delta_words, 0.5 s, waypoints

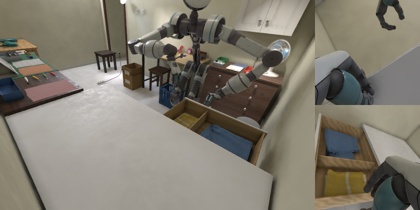R 159 461 1009, 0 100 0, 24 0 -97, 36, tips 21 30 153, 30 87 154, 6 86 154. L 442 644 987, -53 60 -60, 40 80 44, 0, tips 21 -50 153, 30 -65 155, 6 -63 154. Base. Camera 736, 3 55 83, 100 -5 0

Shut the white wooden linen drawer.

R right 0 close 1t500500500i500500500m500500500 L left 1 down 10 ccw 1 open 1t500497499i500503499 B500500500
